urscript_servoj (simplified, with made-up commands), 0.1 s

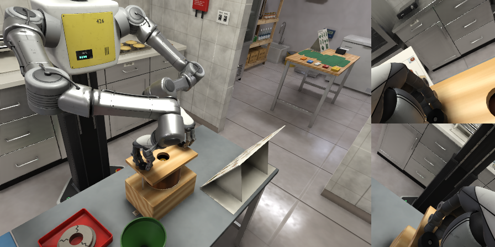R joints 75 29 -77 73 112 -100 -123, 602 -101 255, 0 0 -100, -100 -2 0, 27, tips 15 29 134, 26 72 136, 7 72 136, -11 44 71. L joints 45 35 -65 116 18 -98 92, 598 98 256, 0 -1 -100, -97 -26 0, 27, tips 15 -30 135, 26 -73 135, 7 -73 137, -11 -43 71. Torso joints 887. Base. Camera 1096 -489 865, -53 64 -56, 72 68 10
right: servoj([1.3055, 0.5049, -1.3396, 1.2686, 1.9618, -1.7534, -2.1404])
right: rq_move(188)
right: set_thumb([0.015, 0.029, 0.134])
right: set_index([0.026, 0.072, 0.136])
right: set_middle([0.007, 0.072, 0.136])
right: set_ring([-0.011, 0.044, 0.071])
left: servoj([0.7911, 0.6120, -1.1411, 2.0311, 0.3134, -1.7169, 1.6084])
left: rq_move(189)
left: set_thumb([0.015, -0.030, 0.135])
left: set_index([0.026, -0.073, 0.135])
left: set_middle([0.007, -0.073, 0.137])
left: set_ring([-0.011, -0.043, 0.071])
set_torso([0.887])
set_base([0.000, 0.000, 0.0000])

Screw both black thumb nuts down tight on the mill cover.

right: servoj([1.3020, 0.5105, -1.3337, 1.2679, 1.9684, -1.7447, -2.1175])
right: rq_move(225)
right: set_thumb([0.016, 0.034, 0.133])
right: set_index([0.025, 0.069, 0.135])
right: set_middle([0.007, 0.068, 0.135])
left: servoj([0.7900, 0.6234, -1.1436, 2.0356, 0.3166, -1.6902, 1.5853])
left: rq_move(227)
left: set_thumb([0.016, -0.041, 0.131])
left: set_index([0.025, -0.069, 0.134])
left: set_middle([0.007, -0.066, 0.133])
left: set_ring([-0.011, -0.043, 0.069])
set_base([0.000, 0.000, -0.0002])
